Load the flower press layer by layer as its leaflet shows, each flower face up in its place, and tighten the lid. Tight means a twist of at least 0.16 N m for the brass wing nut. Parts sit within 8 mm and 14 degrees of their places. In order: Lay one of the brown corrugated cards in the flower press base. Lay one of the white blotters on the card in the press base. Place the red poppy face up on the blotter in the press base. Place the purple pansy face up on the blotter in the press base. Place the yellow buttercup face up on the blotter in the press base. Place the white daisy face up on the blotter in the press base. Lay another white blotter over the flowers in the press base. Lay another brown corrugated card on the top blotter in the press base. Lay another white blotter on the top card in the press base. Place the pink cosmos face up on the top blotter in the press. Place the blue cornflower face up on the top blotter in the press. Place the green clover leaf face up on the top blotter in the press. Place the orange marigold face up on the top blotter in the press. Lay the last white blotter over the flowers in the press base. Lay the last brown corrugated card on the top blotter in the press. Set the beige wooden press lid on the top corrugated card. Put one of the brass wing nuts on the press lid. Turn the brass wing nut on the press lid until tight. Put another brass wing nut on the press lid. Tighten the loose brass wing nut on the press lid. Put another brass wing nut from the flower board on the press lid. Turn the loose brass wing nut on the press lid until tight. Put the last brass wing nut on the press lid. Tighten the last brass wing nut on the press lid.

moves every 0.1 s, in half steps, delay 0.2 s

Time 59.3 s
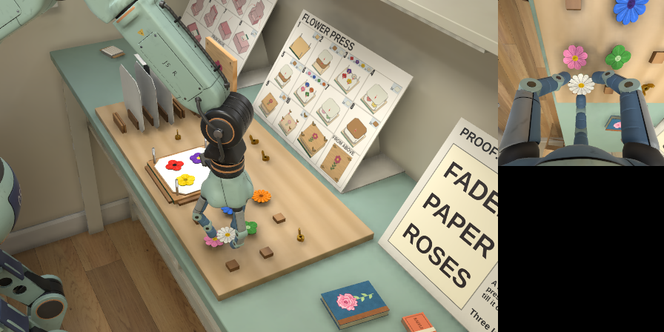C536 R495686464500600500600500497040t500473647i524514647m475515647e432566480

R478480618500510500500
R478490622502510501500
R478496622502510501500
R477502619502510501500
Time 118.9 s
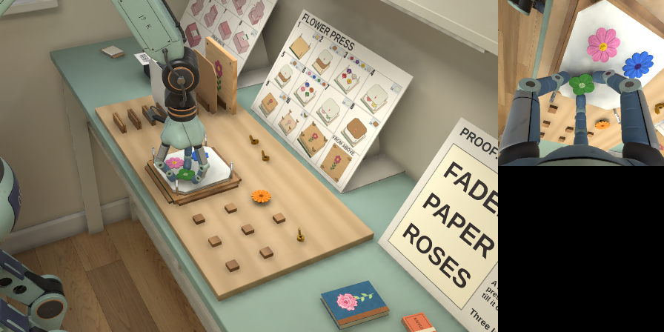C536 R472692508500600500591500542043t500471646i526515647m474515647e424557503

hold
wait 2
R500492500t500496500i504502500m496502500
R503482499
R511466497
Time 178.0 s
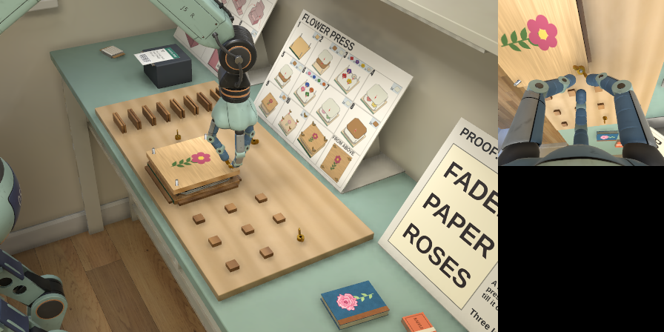C536 R499681510499600500600501497020t500482647i516509646m485509647e432565502

R503500511500390500500
R502500510500390500500
R502500510500390500500
R499500511501390498500
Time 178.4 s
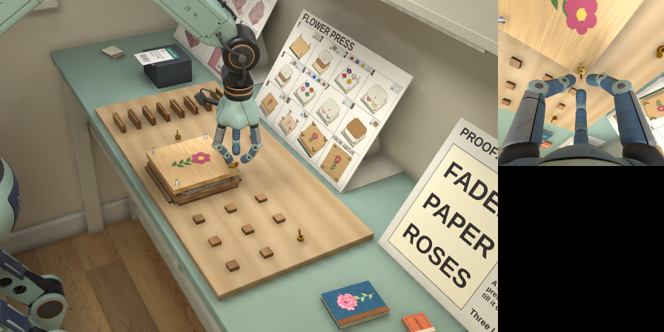C536 R501681512500600500571500571020t500482647i516509646m485509647e432566503

R495500509501392498500
R494500508500392500500
R493500505500390500500
R491500504500390500500
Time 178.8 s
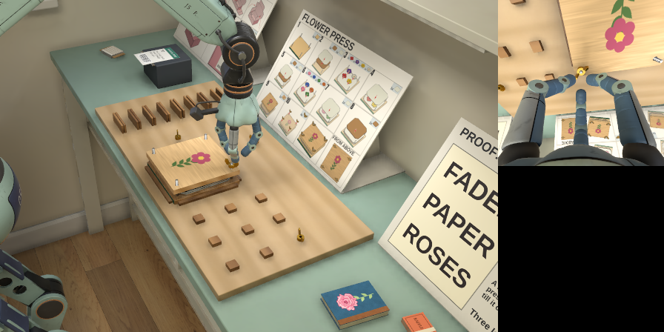C536 R500681514500600500497500600020t500482647i516509646m485509647e432566504

R491502504500390500500
R492504502501390498500
R493508501501394498500
R492514498500410500500
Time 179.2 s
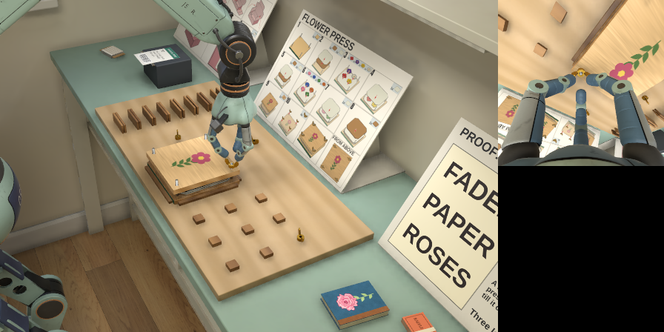C536 R498681515500600500424500565020t500482647i516509646m485509647e431565504

R495518497500428500500
R498512499500460500500
R500504500500486500500
hold
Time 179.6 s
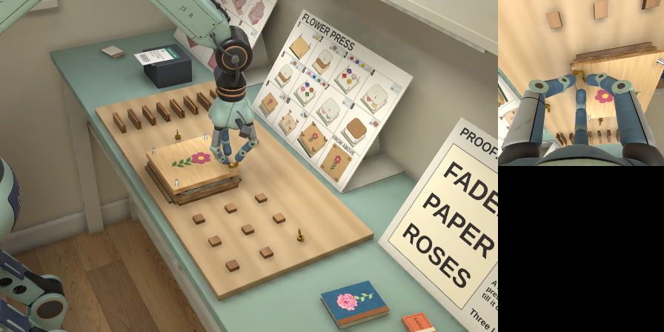C536 R497684515500600500400500509020t500482647i516509646m485509647e432565505

hold
R502504501500528500500
R504506500500560500500
R506504501500584500500
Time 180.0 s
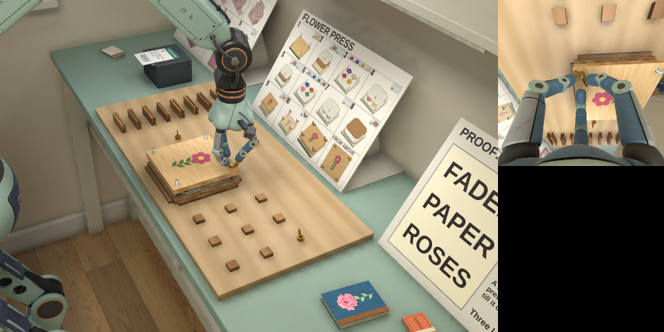C536 R497684515500600500400500509020t500482647i516509646m485509647e432566505

R507502499500600500500
R507502499499608502500
R506500497499610502500
R507500495500608500500i499501500
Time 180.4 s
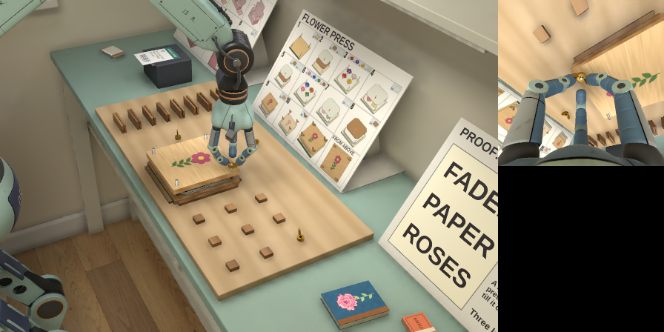C536 R498685515500600500428500569020t500482647i517509647m485509647e433567505

R506500494500610500500i498501500
R504500493500610500500
R504500493500610500500
R502500492500610500500
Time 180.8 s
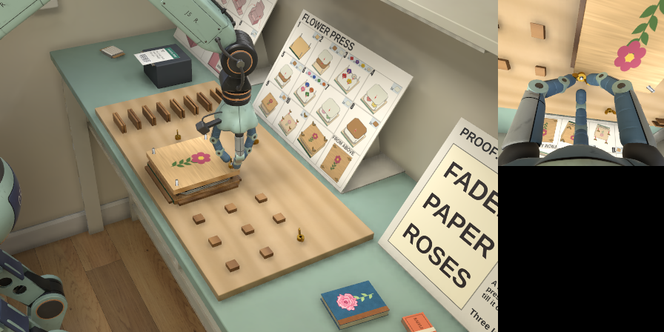C536 R500685514500600500502500600020t500482647i517509647m485509647e433568504

R500500491500610500500
R498500492499610502500i497500499
R497502494499610502500
R497502494500612500500
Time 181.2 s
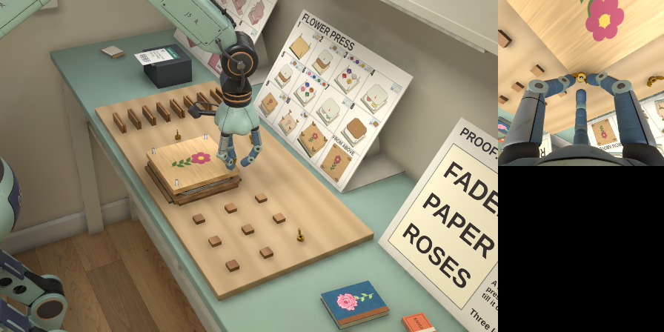C536 R500685512500600500574500567021t500482647i517509647m485509647e433567503

R494500494500610500500t500501500
R493500496500610500500
R492500498500610500500
R492500498500610500500
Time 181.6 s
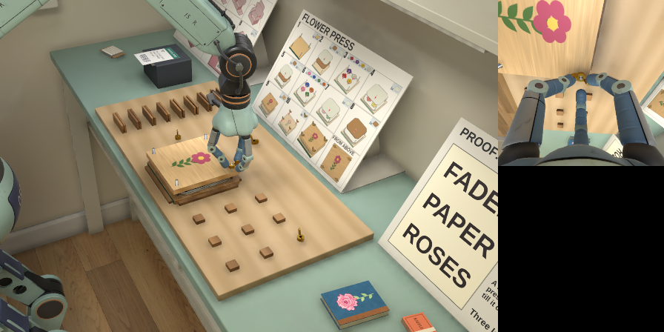C536 R499685511500600500600500490020t500482647i516509647m485509647e433567503

R493500501500610500500i497501499
R494500503500608500500
R493500505499608502500
R494500506499610502500t500501499i498500499
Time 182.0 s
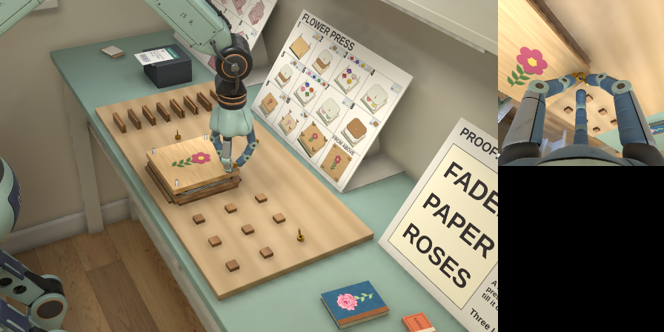C536 R497685511500600500560500420020t500482647i515509647m485509647e432566503

R494500506500610500500
R496500507500610500500
R499500506500610500500
R501500507500612500500i498499500
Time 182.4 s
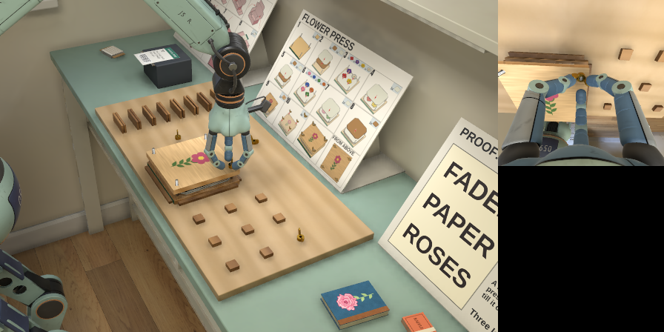C536 R496685512500600500482500402019t500482646i515510646m485509647e432565503

R502500508500608500500
R503500506499592502500i499499500
R503500504499566502500
R500496500500512500500
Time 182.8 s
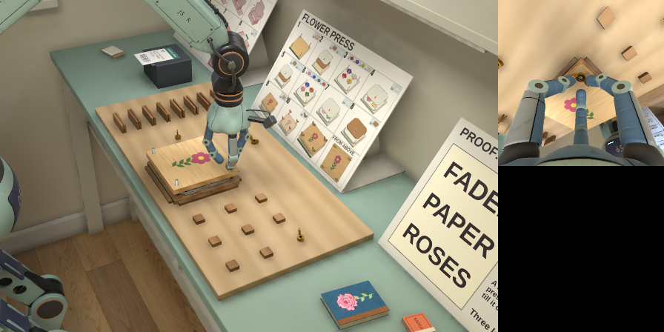C536 R496685514500600500417500445019t500482646i515509647m485509647e432565504

R497492496500458500500
R498488495500418500500t500500501i500499500
R499486493501396498500i501500500
R499484493501388498500
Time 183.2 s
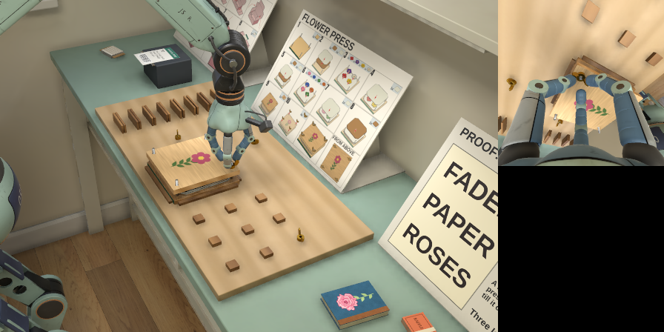C536 R496684513500600500419500441018t500483646i514509646m485509647e431565504

R501486494500386500500
R505492496500386500500
R506498497500384500500
R504500497500386500500
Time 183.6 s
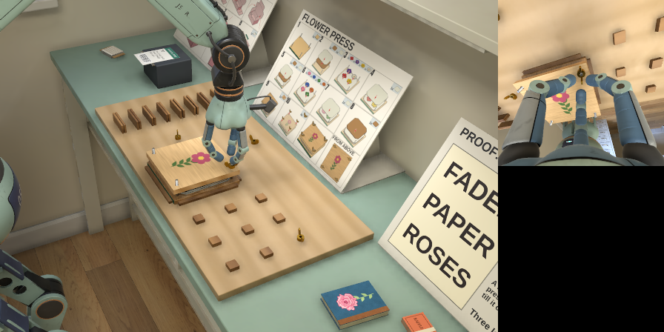C536 R496681512500600500490500400019t500482647i515509646m485509647e430563503

R504500497500386500500
R503500499501386498500
R503502499500386500500
R502500501500386500500
